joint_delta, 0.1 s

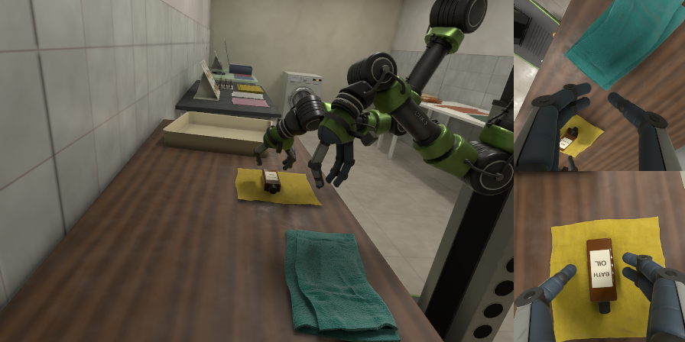R joints -26 23 77 -41 -73 -162, 622 -100 897, 0 -50 -87, -100 0 0, 66, tips 0 -42 145, 12 41 146, -12 41 146. L joints -4 11 116 -22 -92 -151, 547 234 992, 0 0 -100, 84 54 0, 24, tips 0 21 145, 12 -20 146, -12 -20 147. Torso joints 661. Base. Camera 758 852 1249, -8 -92 -37, -99 5 10

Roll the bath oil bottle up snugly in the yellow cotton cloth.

R499501503500495497499t500500500i500500500m500501500 Lt500501500i500500500m500499500 B500500500
